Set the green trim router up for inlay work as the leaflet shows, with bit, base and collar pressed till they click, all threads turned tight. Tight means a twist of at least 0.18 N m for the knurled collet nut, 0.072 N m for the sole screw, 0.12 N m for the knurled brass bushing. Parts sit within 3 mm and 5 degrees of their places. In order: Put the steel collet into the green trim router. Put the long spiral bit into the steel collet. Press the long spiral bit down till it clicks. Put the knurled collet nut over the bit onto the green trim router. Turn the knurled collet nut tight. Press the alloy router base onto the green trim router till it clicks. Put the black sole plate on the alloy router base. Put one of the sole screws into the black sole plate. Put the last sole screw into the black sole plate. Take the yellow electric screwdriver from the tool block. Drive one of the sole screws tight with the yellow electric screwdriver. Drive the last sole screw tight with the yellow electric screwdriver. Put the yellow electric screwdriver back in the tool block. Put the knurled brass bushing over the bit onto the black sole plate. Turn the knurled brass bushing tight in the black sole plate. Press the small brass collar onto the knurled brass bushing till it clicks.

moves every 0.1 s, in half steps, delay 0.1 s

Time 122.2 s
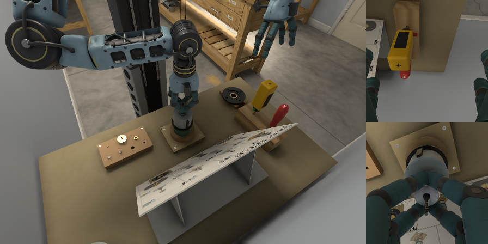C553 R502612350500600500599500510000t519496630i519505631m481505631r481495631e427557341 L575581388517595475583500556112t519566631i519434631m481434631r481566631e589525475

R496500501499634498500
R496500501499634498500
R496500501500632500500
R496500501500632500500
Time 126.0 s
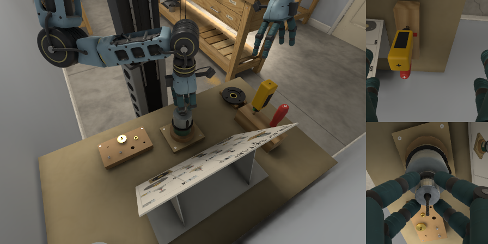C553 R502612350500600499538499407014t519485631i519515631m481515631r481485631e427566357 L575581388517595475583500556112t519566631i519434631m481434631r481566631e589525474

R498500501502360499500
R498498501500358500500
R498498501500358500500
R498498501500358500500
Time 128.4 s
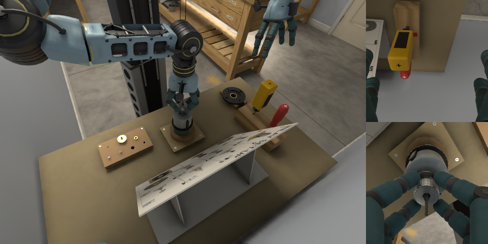C553 R502612350500600500401500510014t519485631i519515631m481515631r481485631e432539324 L575581388517595475583500556112t519566631i519434631m481434631r481566631e589525475

hold
Rt500505500i500495500r500505500
Rt500505500i500495500m500496500r500505500
Rt500505500i500495500m500496500r500505500
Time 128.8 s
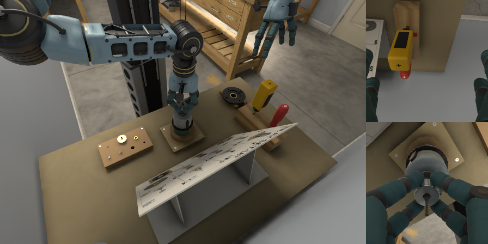C553 R502612350500600500401500511004t519490631i519510631m481511631r481489631e432539324 L575581388517595475583500556112t519566631i519434631m481434631r481566631e589525475

Rt500505500i500495500m500496500r500505500
Ri500495500m500496501r500506500
Rm500495500
Ri500497499m500498499r500503499
Rt500513494i500482491m500484492r500518491
Rt500522488i500469481m500471482r500530481
Rt500527482i500462471m500463473r500538471
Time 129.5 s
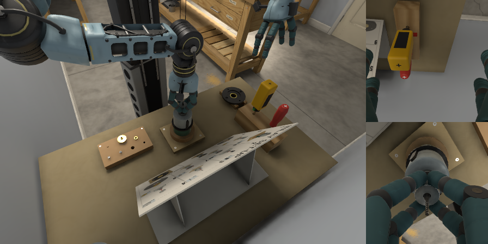C553 R502612350500600500401500511000t519494632i519507632m481508631r481493632e432539324 L575581388517595475583500556112t519566631i519434631m481434631r481566631e589525475

Rt499521488i500469479m500472482r500530480
Rt499518490i500472482m500478485r500525483
R498498501500508500500
R498498501500546500500
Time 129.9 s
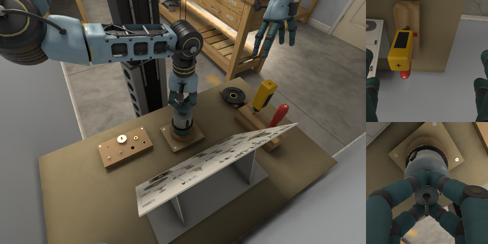C553 R502612350500600500401500511000t520496631i519506632m481503629r481496631e433539324 L575581388517595475583500556112t519566631i519434631m481434631r481566631e589525475

R498498501500590500500
R498498501500624500500
R498500501500640500500t499519488i500470480m500476484r500527481
R498500501500644500500t499521487i500467477m500473481r500530478
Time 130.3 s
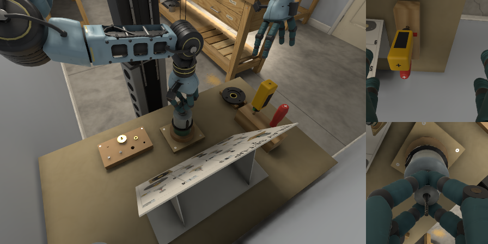C553 R502612351500600500413500548000t520496631i519506632m481503629r481496631e432542326 L575581388517595475583500556112t519566631i519434631m481434631r481566631e589525475

R498498501499644498500t499523485i500464473m500470478r500533475
R498498501499642498500t499524484i500463471m500469476r500534473
R496498501499642498500
R496500501500644500500
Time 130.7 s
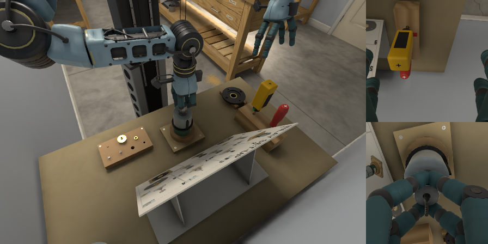C553 R502612350500600500477500597000t520496630i519506632m481503629r481496631e430546329 L575581388517595475583500556112t519566631i519434631m481434631r481566631e589525475

R496498501500644500500
R496498501500644500500
R496498501500644500500
R496500501500644500500
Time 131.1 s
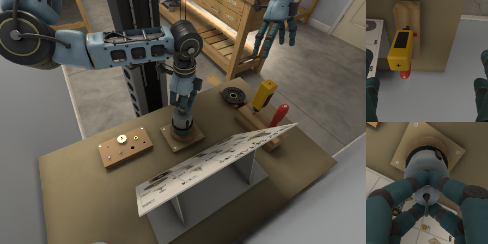C553 R502612350500600500556500583000t520497630i519506631m481503629r481496631e428551334 L576581388517595475583500556112t519566631i519434631m481434631r481566631e589525475

R496498501500644500500
R496498501498642501500
R496498501498642501500
R497498503497644499500
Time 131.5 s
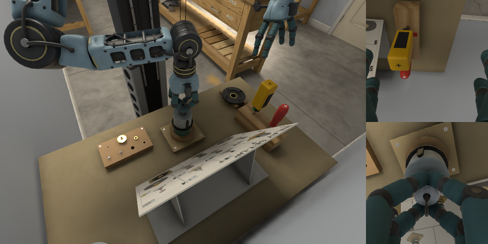C553 R502612350500600500599500514000t520497630i519506631m481503629r481496631e427557340 L575581388517595475583500556112t519566631i519434631m481434631r481566631e589525475

R497498503499644498500
R497498503499644498500
R497498503500642500500
R497500503498642501500
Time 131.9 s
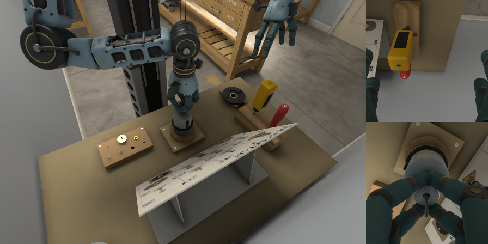C553 R502612350500600500577500437000t520497630i519506631m481503629r481496631e426562349 L575581388517595475583500556112t519566631i519434631m481434631r481566631e589525475

R499498503498644501500
R499498503498644501500e514530571
R499498503500644500500
R499498503500642500500m500470477
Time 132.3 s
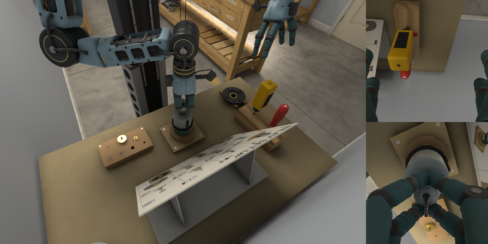C553 R502612350500600500505500400000t520497630i519506631m481503629r481496631e427568361 L575581388517595475583500556112t519566631i519434631m481434631r481566631e589525474

R499498503498642501500
R499498503498642501500
R499498503498636501500e532510580
R499498503498598501500
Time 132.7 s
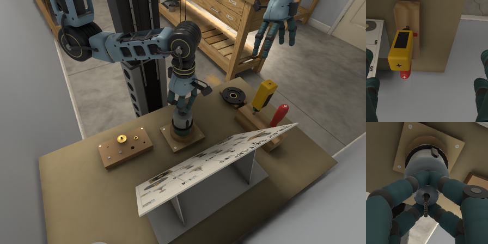C553 R502612350500600501430500428000t520497630i519506631m481502629r481496631e431572375 L575581388517595475583500556112t519566631i519434631m481434631r481566631e589525474

hold
R499498503498518501500
hold
hold
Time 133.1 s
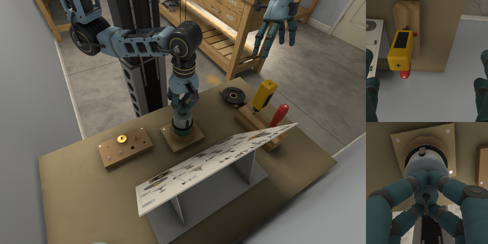C553 R502612350499600500407499464000t520497630i519506631m481502629r481495631e434572382 L575581388517595475583500556112t519566631i519434631m481434631r481566631e589525474

hold
Rt499521486i500466475m500474480r500533475
Rt499509494i500481488m500487492r500518488
Rt499494500i500501498m500507501r500498498
Rt499489501i500509500m500513503r500490500
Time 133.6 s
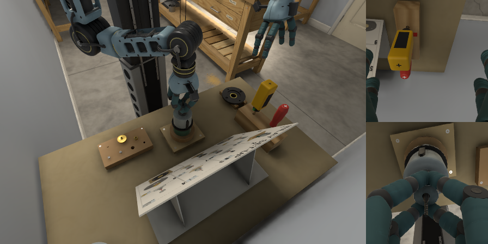C553 R502612350499600500407499464000t520496630i519506631m481502628r481494631e434572382 L575581388517595475583500556112t519566631i519434631m481434631r481566631e589525474

R500498500t499490501m500513503
Rt499491501i500509500m500512503r500489501
R498500501i500506500
Rt500499501i500502500m500502501r500498500
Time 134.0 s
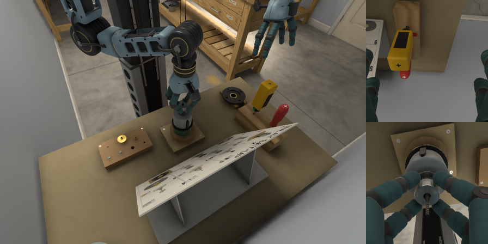C553 R502612350499600500407499464014t519485631i519515631m481515631r481485631e434572382 L575581388517595475583500556112t519566631i519434631m481434631r481566631e589525474

hold
Rt500501500i500499500m500499500r500501500
R498500501499476498500
R498498501501432497500i500499500
R498498501502392499500
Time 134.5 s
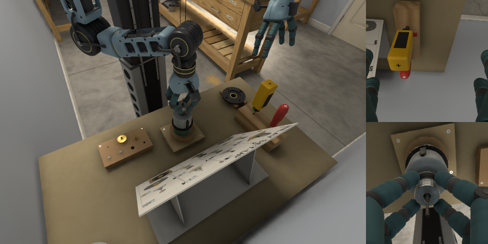C553 R502612351499600500407499462015t519485631i519516631m481516632r481484631e434572382 L575581388517595475583500556112t519566631i519434631m481434631r481566631e589525474

R497498499500368500500e470488415
R497500499500362500500
R497500499500360500500
R496500501502358499500
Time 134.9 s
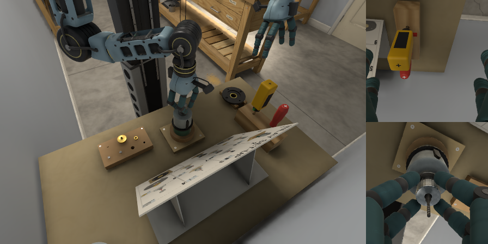C553 R503612351500600499451499413014t519485631i519515631m481515631r481485631e430571370 L575581388517595475583500556112t519566631i519434631m481434631r481566631e589525474

R496500501502358499500
R496498501502358499500
R497498499503360501500
R497498499501360502500
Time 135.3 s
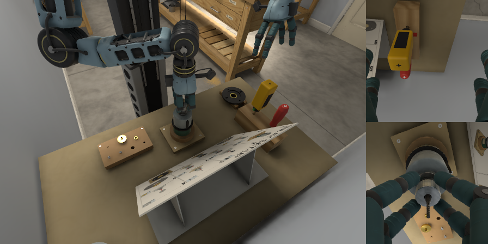C553 R502612351500600499531499405014t519485631i519515631m481515631r481485631e426566357 L575581388517595475583500556112t519566631i519434631m481434631r481566631e589525474

R497500499500360500500
R498500501502360499500
R498500501502360499500
R498498501503360501500
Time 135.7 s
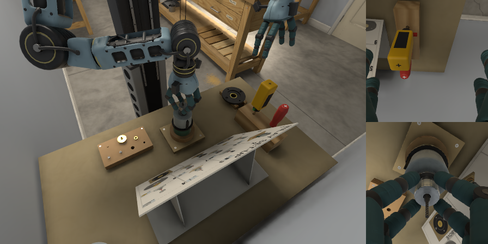C553 R502612350500600499591500458014t519485631i519515631m481515631r481485631e426561346 L575581388517595475583500556112t519566631i519434631m481434631r481566631e589525474

R498498501500360500500
R498498501500358500500
R498500501500358500500
R496500501501358502500
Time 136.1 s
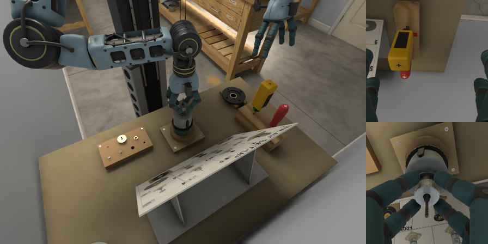C553 R502612350500600499593500537014t519485631i519515631m481515631r481485631e427555338 L575581388517595475583500556112t519566631i519434631m481434631r481566631e589525474

R498500501501360502500
R498498501500360500500
R498498501502360499500
R499498503502360499500
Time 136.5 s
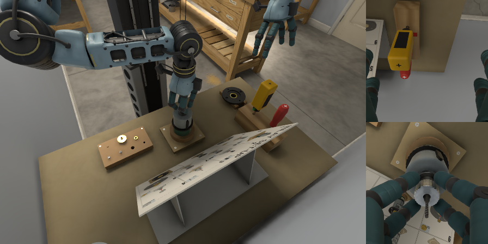C553 R502612350500600499537501593014t519485631i519515631m481515631r481485631e428550332 L575581388517595475583500556112t519566631i519434631m481434631r481566631e589525475

R498498501500360500500
R498498501500358500500
R498498501500358500500
R498500501500358500500
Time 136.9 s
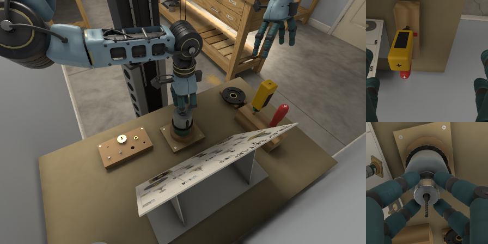C553 R502612350500600500457500590014t519485631i519515631m481515631r481485631e430545328 L575581388517595475583500556112t519566631i519434631m481434631r481566631e589525475

R498500501500360500500
R498500501500384500500
R498498501500428500500
R497498503500468500500
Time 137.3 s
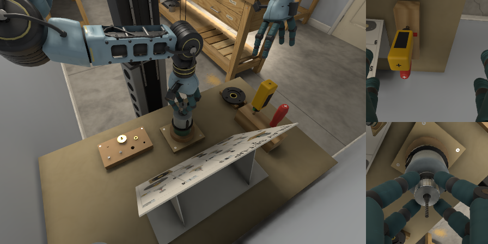C553 R502612350500600500406500533014t519485631i519515631m481515631r481485631e432541325 L575581388517595475583500556112t519566631i519434631m481434631r481566631e589525475

hold
R497500503500498500500
R498500501
hold
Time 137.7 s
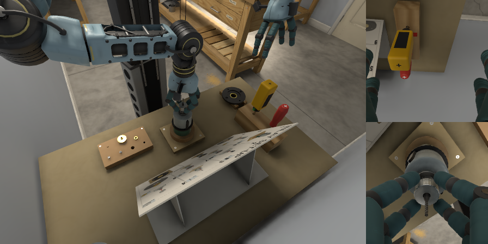C553 R502612351500600500402500519014t519485631i519515631m481515631r481485631e432540324 L575581388517595475583500556112t519566631i519434631m481434631r481566631e589525475

Rt500505500i500495500m500494500r500505500
hold
Rt500505500i500495500m500494500r500505500
Rt500505500i500495500m500494500r500505500
Rt500505500i500495500m500494500r500505500
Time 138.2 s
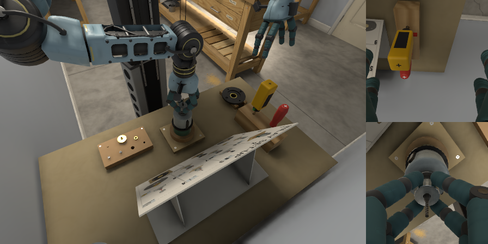C553 R502612350500600500402500519005t519490631i519511631m481510632r481489631e432540324 L575581388517595475583500556112t519566631i519434631m481434631r481566631e589525475

Rt500505500i500495500r500505500
Rt500502499i500497499m500496498r500502499
Rt500512494i500483491m500481490r500517491
Rt500521488i500469481m500468480r500530481
Rt499526483i500463472m500462471r500537472
Rt499523485i500464473m500466473r500533475
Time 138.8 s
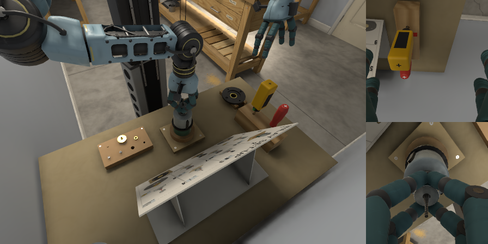C553 R502612350500600500402500519000t520495630i519507631m481503630r481496630e432540324 L575581388517595475583500556112t519566631i519434631m481434631r481566631e589525475

Rt499520487i500466474m500467474
R500498500500508500500
R500498500500546500500
R500498500500590500500
